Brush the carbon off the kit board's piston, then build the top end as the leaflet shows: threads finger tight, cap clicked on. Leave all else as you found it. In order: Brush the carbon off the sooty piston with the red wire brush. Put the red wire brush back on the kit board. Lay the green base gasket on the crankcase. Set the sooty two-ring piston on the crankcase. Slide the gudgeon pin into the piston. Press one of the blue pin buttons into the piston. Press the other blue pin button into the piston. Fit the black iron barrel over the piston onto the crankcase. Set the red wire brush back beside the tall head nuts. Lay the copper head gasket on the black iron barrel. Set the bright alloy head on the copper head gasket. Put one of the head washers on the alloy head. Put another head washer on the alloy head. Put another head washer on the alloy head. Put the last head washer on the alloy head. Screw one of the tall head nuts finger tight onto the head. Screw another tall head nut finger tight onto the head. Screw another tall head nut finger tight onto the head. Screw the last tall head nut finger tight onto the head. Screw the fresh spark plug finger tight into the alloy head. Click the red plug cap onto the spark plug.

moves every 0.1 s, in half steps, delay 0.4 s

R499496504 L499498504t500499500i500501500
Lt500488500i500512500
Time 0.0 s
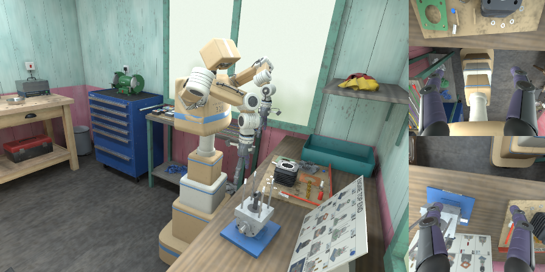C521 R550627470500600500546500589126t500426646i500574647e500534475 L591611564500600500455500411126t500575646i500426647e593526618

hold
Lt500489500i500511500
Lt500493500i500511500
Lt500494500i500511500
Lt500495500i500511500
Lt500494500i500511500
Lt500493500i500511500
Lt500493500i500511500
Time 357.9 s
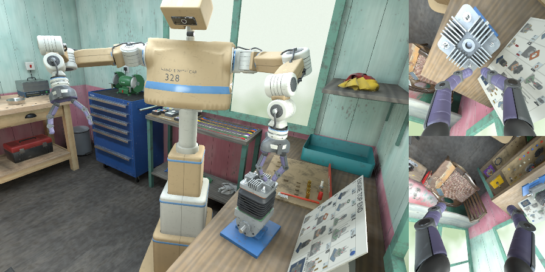C521 R384578456530589466594478525120t500432646i500568647e348525529 L566602423500600500599500512015t500515646i500484646e588511468

Re502500494 L568536571502484501500e554514553
L560546570502484501500e543524551
L554554574500484500500
L547554576498484499500
L540554580500484500500
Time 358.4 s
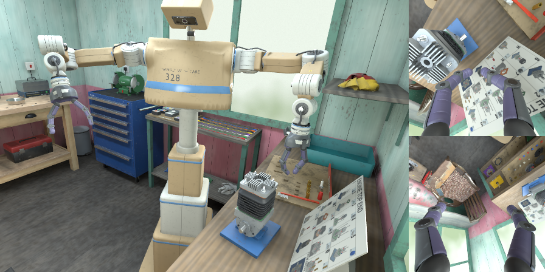C521 R384578456530589466594478525120t500432646i500568647e348525529 L590604439500600499596500527014t500515646i500484646e610512484

L534554584500486500500
L525554585500486500500
L520556588500484500500
L514556588500484500500
L507556587499484502500
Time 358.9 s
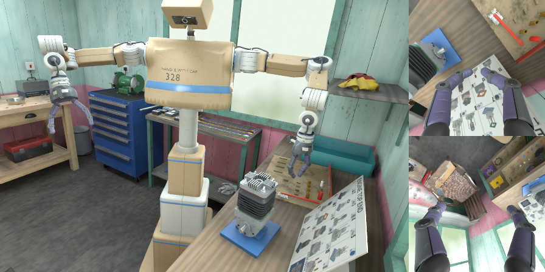C521 R384578456530589466594478525120t500432646i500568647e348525529 L604619459500600500591500541014t500515646i500484646e621519500

L501556587499484502500
L494558589500484500500
L486558588500484500500e500522513
L482556583497484501500
L479550573497486501500
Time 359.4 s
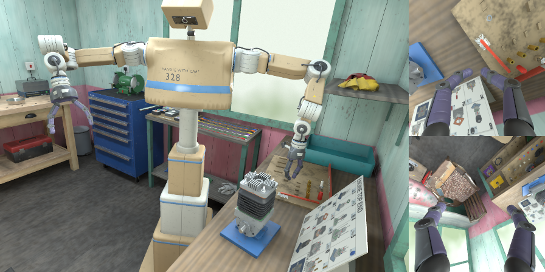C521 R384578456530589466594478525120t500432646i500568647e348525529 L609635482500600500584500554014t500515646i500484646e626523513

L480546557500490500500
L489538532500494500500
L494528517
hold
hold
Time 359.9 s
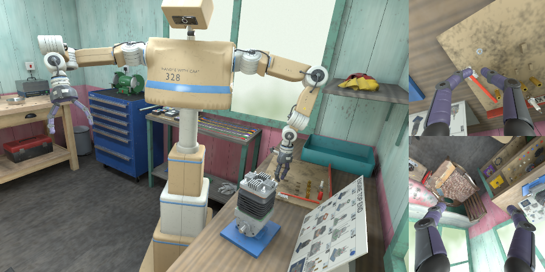C521 R384578456530589466594478525120t500432646i500568647e348525529 L605651504500600500575500566014t500515646i500484646e626529515

hold
hold
hold
hold
L501498498
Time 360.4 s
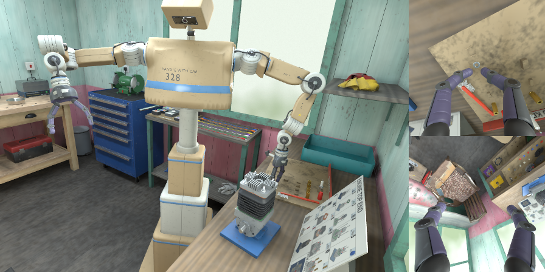C521 R384578456530589466594478525120t500432646i500568647e348525529 L604657508500600500573500568014t500515646i500484646e624534513

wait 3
L499516504e494518498
L499534504
L499534504
L499524502
L499512502
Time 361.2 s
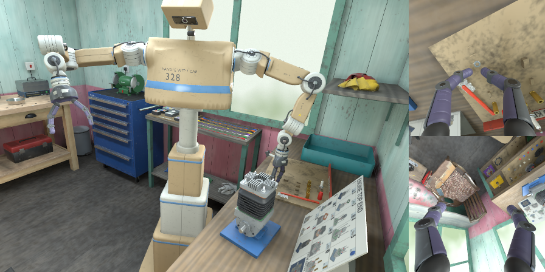C521 R384578456530589466594478525120t500432646i500568647e348525529 L604657508500600500573500568014t500515646i500484646e624534513

L499504502
hold
Lt500496500i500504500
hold
hold
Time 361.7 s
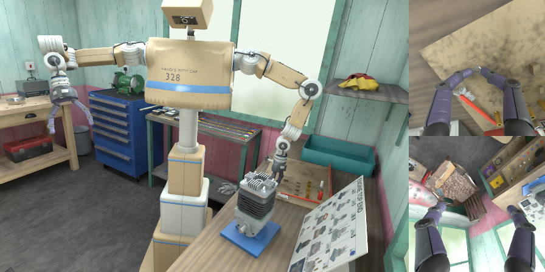C521 R384578456530589466594478525120t500432646i500568647e348525529 L604664508500600500573500568014t500515646i500485646e622541511

Lt500496500i500504500
Lt500496500i500504500
Lt500496500i500504500
Lt500496500i500504500
Lt500496500i500504500
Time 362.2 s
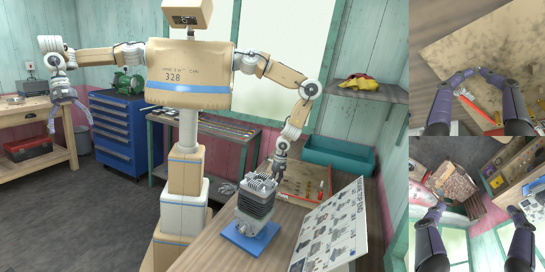C521 R384578456530589466594478525120t500432646i500568647e348525529 L604664508500600500573500568009t500513646i500487646e622541511

Lt500496500i500504500
Lt500498499i500503499
Lt500495497i500507496
hold
L500500500
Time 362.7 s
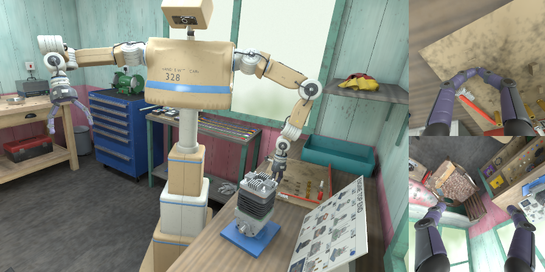C521 R384578456530589466594478525120t500432646i500568647e348525529 L604664508500600500573499568000t500509646i500492646e622541511

L500494500
L499486502
L501478503
L501476503
L501484503
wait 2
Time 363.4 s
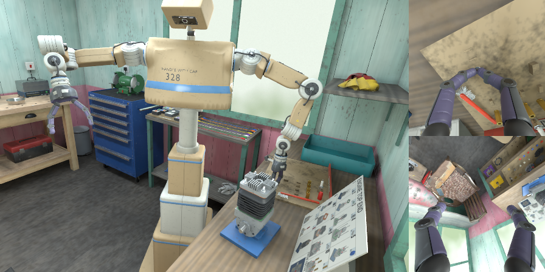C521 R384578456530589466594478525120t500432646i500568647e348525529 L604663508500600500573500568000t500509646i500492646e622540511

L498476499500498500500
L496454492500496500500
L488442473500490500500
L479440450500482500500
L473436438502478501500
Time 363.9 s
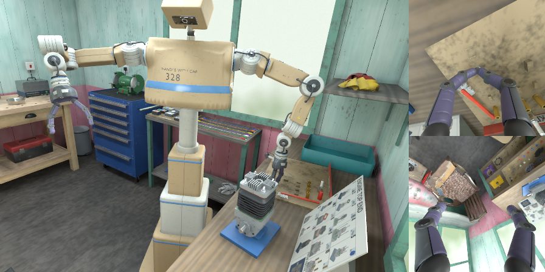C521 R384578456530589466594478525120t500432646i500568647e348525529 L604660508500600500573500568000t500509646i500492646e623537512

L471434431502476501500
L470434428500474500500
L469434425500474500500
L470436428502476501500
L470434428502474501500
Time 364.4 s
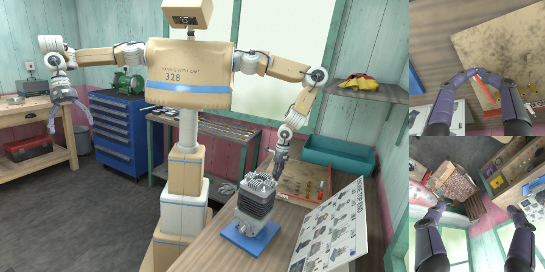C521 R384578456530589466594478525120t500432646i500568647e348525529 L599645498500600500565500576000t500509646i500492646e626529515

L468434427500474500500e479486446
L470436430500476500500
L470434428500474500500
L470434428500474500500
L470434430500474500500
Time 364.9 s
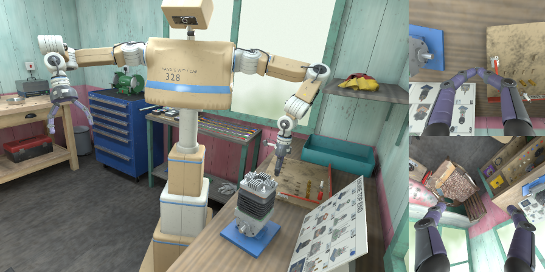C521 R384578456530589466594478525120t500432646i500568647e348525529 L591628478499600500544500590000t500509646i500492646e624526507

L468434427502474501500e459462437
L469438425502474501500e453446435
L469446425500474500500e448446442
L470468428500474500500e441458443
L473488433498476499500e436474446
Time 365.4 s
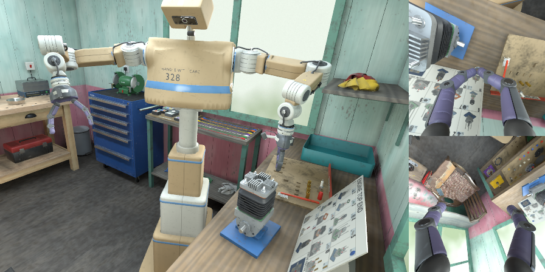C521 R384578456530589466594478525120t500432646i500568647e348525529 L583610458499600500522500598000t500509646i500492646e617521493

L479502450498484499500e454490463
L488512473500490500500e465504473
L498508489
L499502497497498501500
hold
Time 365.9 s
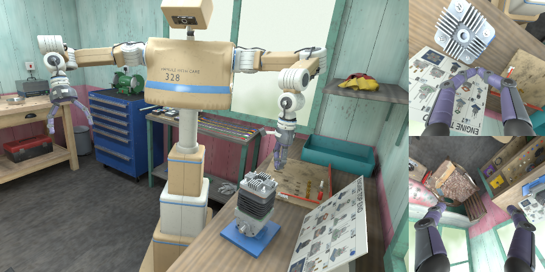C521 R384578456530589466594478525120t500432646i500568647e348525529 L574599437498600501497499600000t500509646i500492646e603509478

hold
hold
hold
hold
L503498503
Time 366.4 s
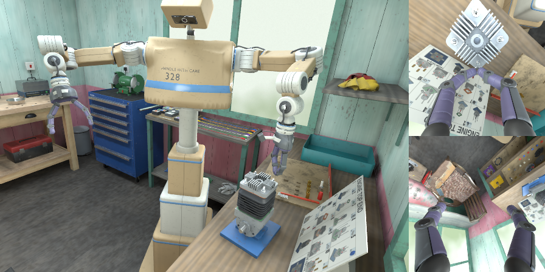C521 R384578456530589466594478525120t500432646i500568647e348525529 L573601433498600500492500600000t500509646i500492646e599510475

L502498505
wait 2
L501498503
hold
L499504502
L497512503501500503500
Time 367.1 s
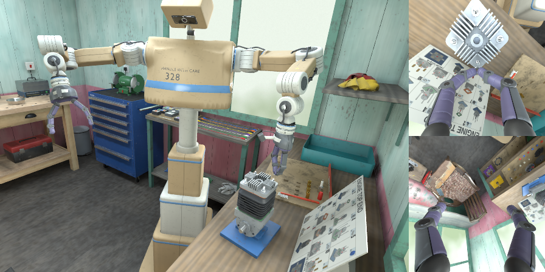C521 R384578456530589466594478525120t500432646i500568647e348525529 L573602433498600500492500600000t500509646i500492646e599510475

L495516502
L495516502499500504500
L497512503
L499504504499500502500
hold
hold
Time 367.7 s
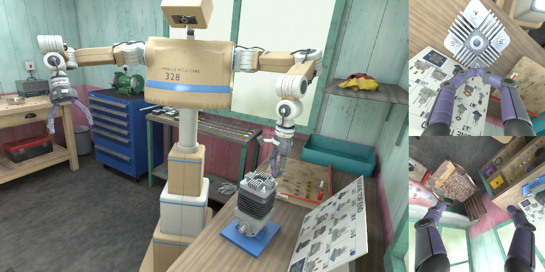C521 R384578456530589466594478525120t500432646i500568647e348525529 L572604433497600501492499600000t500509646i500492646e599511474

L503502503
L503506503
L503506503
hold
L501498503
hold
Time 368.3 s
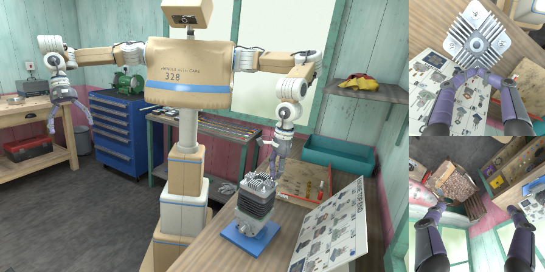C521 R384578456530589466594478525120t500432646i500568647e348525529 L571606433495600500492499600000t500509646i500492646e599513475

Lt500495498i500507497
Lt500498499i500504498
Lt500503500i500498500
Lt500506501i500493501
Lt500507501i500492501
hold
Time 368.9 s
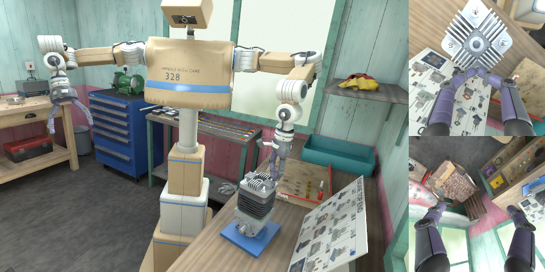C521 R384578456530589466594478525120t500432646i500568647e348525529 L571607433495600500492499600000t500509646i500492646e599513475

Li500495501
Li500495501
L499494502t500508500i500489501
L504478508500502500500t500511500i500486501
L513462517500508500500t500511500i500486501
L534470537500518500500t500506500i500495500
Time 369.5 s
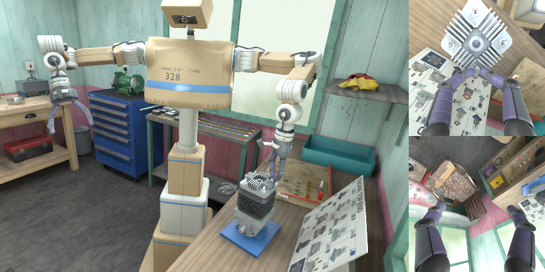C521 R384578456530589466594478525120t500432646i500568647e348525529 L572607433495600500492499600009t500514646i500488646e599513475

L554488557500528500500t500499500i500501500
L565502567498536499500
L567512570498538499500t500497500i500503500
L566524572501538498500
L564536571501536498500
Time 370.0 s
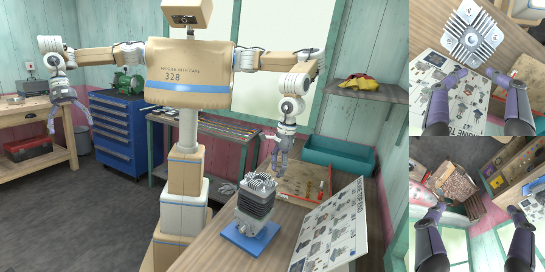C521 R384578456530589466594478525120t500432646i500568647e348525529 L575602436496600500499500600034t500525646i500475647e604511478

L566542572500536500500
L568544573500538500500
L565542569499538497500
L565540569499538497500
L566542572498538499500
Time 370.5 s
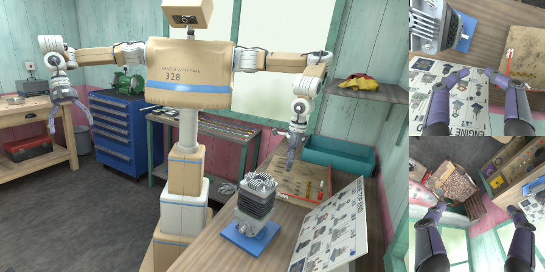C521 R384578456530589466594478525120t500432646i500568647e348525529 L592607455496600501533501595028t500522646i500478647e619513496

L566542572498538499500
L566542572499538497500
L566544572499538497500
L564542571498538499500
L564542571498538499500
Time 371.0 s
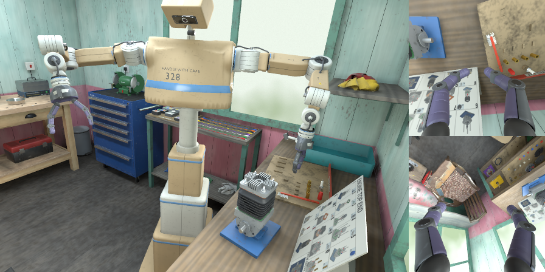C521 R384578456530589466594478525120t500432646i500568647e348525529 L611620474497600501564501577027t500522646i500478647e627519515

L564542571499538497500
L566542572499538497500
Re499500497 L565540569498536499500e499500491
L563542569498536499500
L555544562499534497500
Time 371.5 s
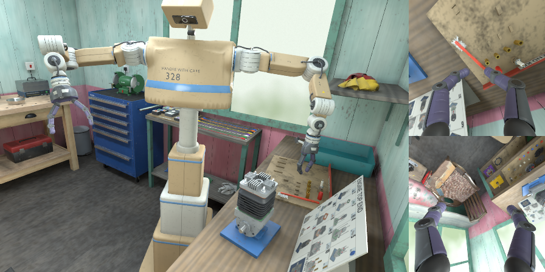C521 R384578456530589466594478525120t500432646i500568647e348525529 L629632493498600500586501550027t500522646i500478647e630520528

L547544553499528497500e494538470
Re503508497 L533538539498520499500e493542485
L519530526498512499500e493536495
L510518519
L503504510501502498500
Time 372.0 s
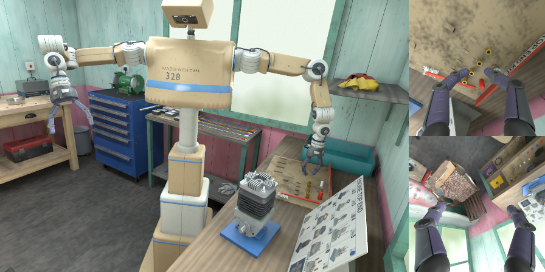C521 R384578456530589466594478525120t500432646i500568647e348525529 L646645511499600501598501518027t500522646i500478647e629522524

hold
hold
L499516504
L498534506498500499500
L496536505
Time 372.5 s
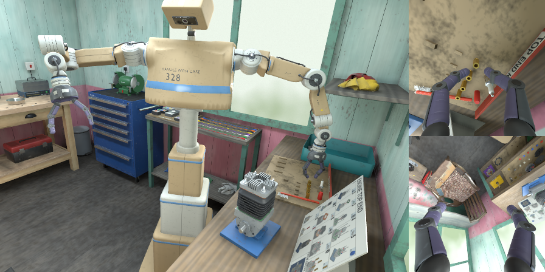C521 R384578456530589466594478525120t500432646i500568647e348525529 L652652517499600500600500507027t500522646i500478647e628530522

L497526503
L499512502
L499502502
hold
Lt500495500i500505500
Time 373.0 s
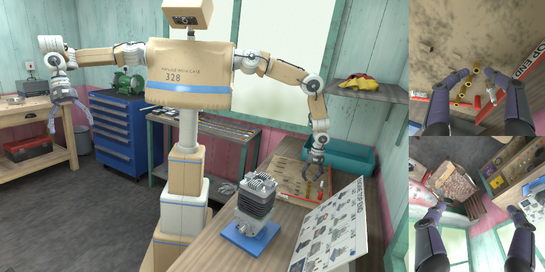C521 R384578456530589466594478525120t500432646i500568647e348526529 L652657517500600500600500507027t500522646i500478647e626536520

hold
Li500505500
Lt500495500i500505500
Lt500496500i500505500
Lt500496500i500505500
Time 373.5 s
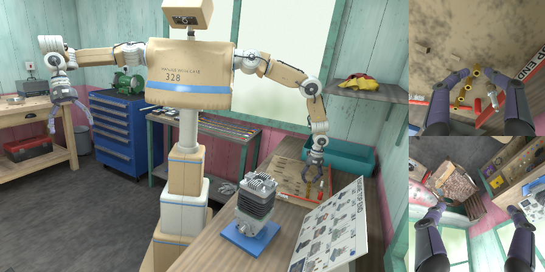C521 R384578456530589466594478525120t500432646i500568647e348525529 L652659517500600500600500507023t500520646i500480647e625538520

Lt500495500i500505500
Lt500498499i500504498
Lt500493497i500511495
Lt500489494i500518491
L499496502t500487494i500519491
L499490502
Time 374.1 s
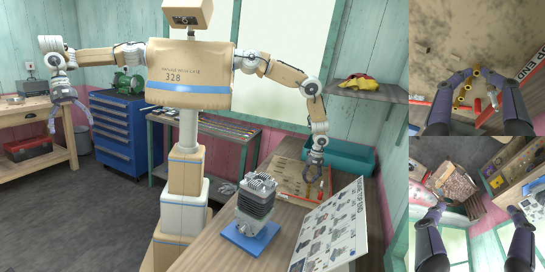C521 R384578456530589466594478525120t500432646i500568647e348525529 L652659517500600500600500507011t500514646i500486647e625538520

L499482502
L499474502
L499474502
L499482502
hold
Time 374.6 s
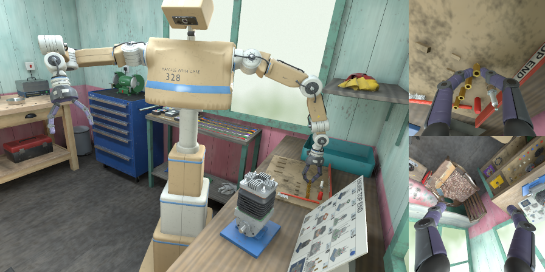C521 R384578456530589466594478525120t500432646i500568647e348525529 L652658517500600500600500507008t500513645i500487646e625538520

hold
hold
hold
hold
L497496503
hold
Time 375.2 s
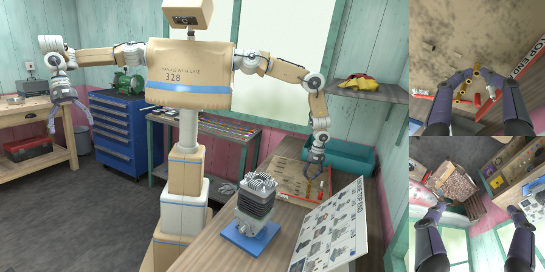C521 R384578456530589466594478525120t500432646i500568647e348525529 L652654517500600500600500507008t500513645i500487646e627533521

hold
L499498502
hold
L497494501
L496474499500498500500
L489454494500494500500
L467444478500486500500
L446440460500478500500
L433442449500472500500
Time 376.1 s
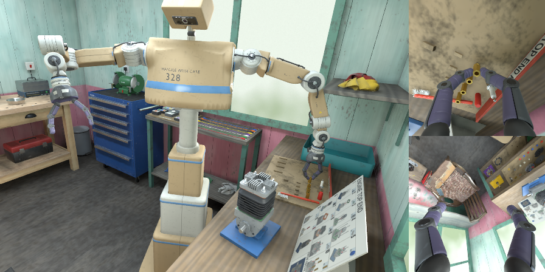C521 R384578456530589466594478525120t500432646i500568647e348525529 L651654517500600500600500507008t500513645i500487646e627532521

L426448444499466502500
L422450443499466502500
L423452441501466503500
L423452441501466503500
L426452444500466500500
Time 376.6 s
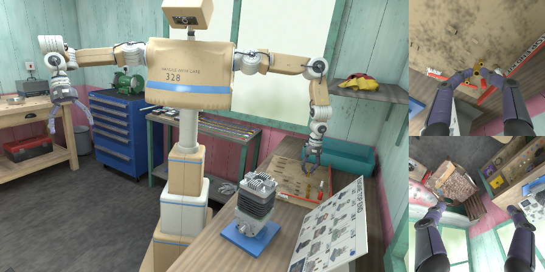C521 R384578456530589466594478525120t500432646i500568647e348526529 L641641509501600500597499522008t500513645i500487646e630518528

L424452444500466500500
L422452443501466503500
L422452443501464503500
L425452442499464502500
L425452442499466502500
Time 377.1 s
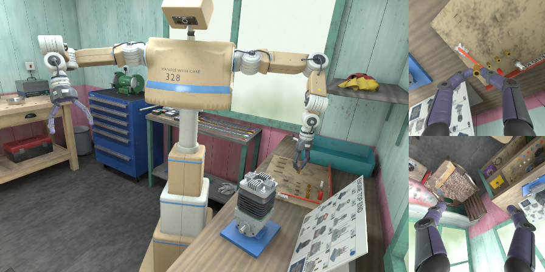C521 R384578456530589466594478525120t500432646i500568647e348525529 L621628493500600499585500552008t500513645i500487646e630516528

L424452444502466501500
L426452446502466501500e473512420
L424452444500464500500e466498416
L424452444500464500500e457486411
L426454446502466501500e452472413
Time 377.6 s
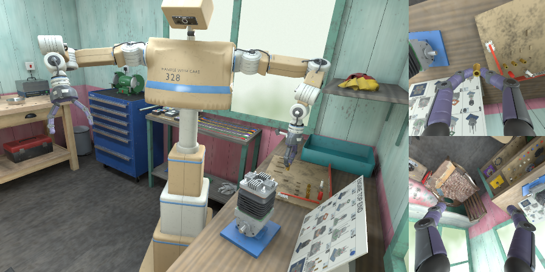C521 R384578456530589466594478525120t500432646i500568647e348525529 L602616478499600499566501575008t500513645i500487646e627521516

L424456444499466502500e447464416
Re501498498 L424460444499464502500e438460423
L426472444499466502500e432462429
L436490452500470500500e438470440
L454500467499478502500e453478460
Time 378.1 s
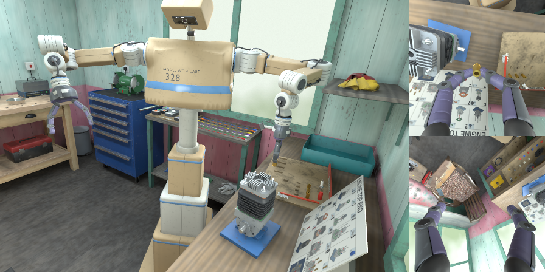C521 R384578456530589466594478525120t500432646i500568647e348526529 L581604462499600499539501592008t500513645i500487646e617520493

L476508483499488502500e471490479
L492508493e485500488
Re503502492 L497502497498498499500e490496492
Le491490495
hold
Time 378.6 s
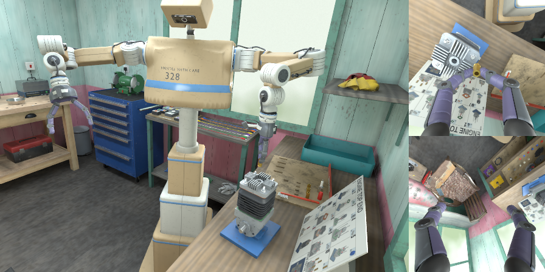C521 R384578456530589466594478525120t500432646i500568647e348524529 L561597447499600500508500600008t500513645i500487646e602510477

L501496503499500502500
L501498503
hold
hold
hold
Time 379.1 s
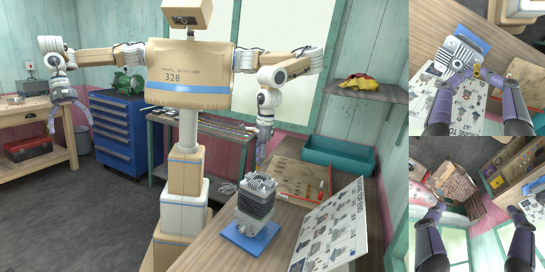C521 R384578456530589466594478525120t500432646i500568647e348526529 L559599445499600499506501600008t500513645i500487646e599509475

hold
L503498503
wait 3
L497506503
L490516503
L492512504
hold
L501498503500500500500
